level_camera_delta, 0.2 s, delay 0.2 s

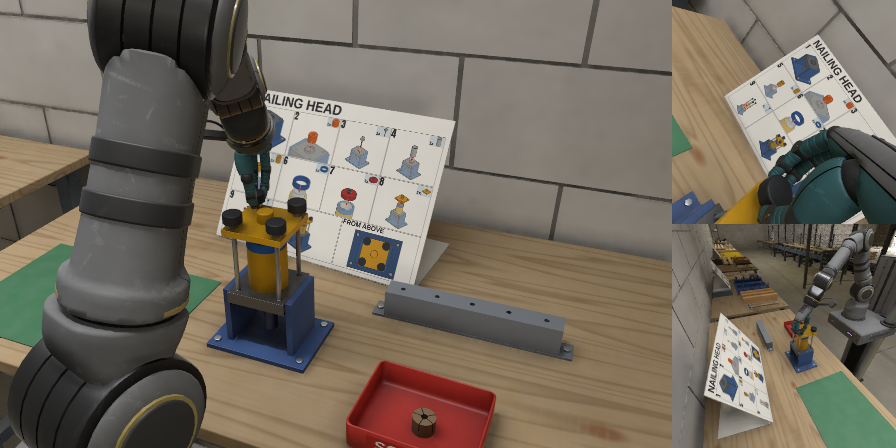R -114 384 805, 0 100 -2, 15 2 99, 20, tips 11 23 104, 20 56 105, 6 56 105. Base. Camera 605, 0 47 88, 100 0 0

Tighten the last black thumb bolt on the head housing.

R500499500502612499485t506516495i499492498m500492497 B500500500
